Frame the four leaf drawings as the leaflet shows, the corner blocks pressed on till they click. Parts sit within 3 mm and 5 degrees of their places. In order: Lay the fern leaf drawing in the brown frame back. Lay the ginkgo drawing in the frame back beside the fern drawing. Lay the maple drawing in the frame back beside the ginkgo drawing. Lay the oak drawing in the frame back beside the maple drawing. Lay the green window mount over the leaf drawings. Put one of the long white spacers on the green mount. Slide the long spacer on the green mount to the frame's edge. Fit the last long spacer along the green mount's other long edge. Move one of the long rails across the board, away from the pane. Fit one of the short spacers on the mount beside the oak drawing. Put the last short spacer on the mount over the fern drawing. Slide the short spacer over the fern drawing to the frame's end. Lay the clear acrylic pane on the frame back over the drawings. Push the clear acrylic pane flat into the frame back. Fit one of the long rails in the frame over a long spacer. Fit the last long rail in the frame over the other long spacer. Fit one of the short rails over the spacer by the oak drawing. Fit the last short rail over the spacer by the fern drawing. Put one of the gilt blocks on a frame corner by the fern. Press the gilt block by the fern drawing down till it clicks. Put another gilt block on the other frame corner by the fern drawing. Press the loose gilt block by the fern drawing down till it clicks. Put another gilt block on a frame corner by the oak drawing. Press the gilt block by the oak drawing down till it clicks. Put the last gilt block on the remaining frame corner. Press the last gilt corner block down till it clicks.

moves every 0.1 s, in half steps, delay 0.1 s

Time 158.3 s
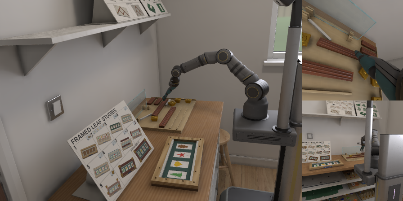C521 R523653642522594475438534571025t547587562i523621582m504629586e600575608

hold
hold
hold
hold
hold
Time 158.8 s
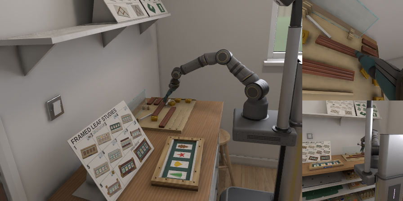C521 R524655642523594474439534571025t547587562i523621582m504629586e599576609

R499520502
R497540501
R497548501
R495538502499500502500
R495524502
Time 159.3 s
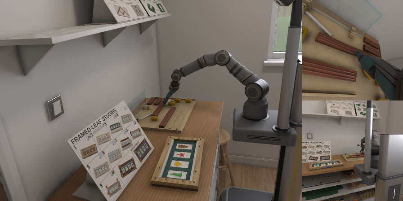C521 R523660642523594474439534571025t547587562i523621582m504629586e598578610

R492514503
R489506503
R486502506
R485500508
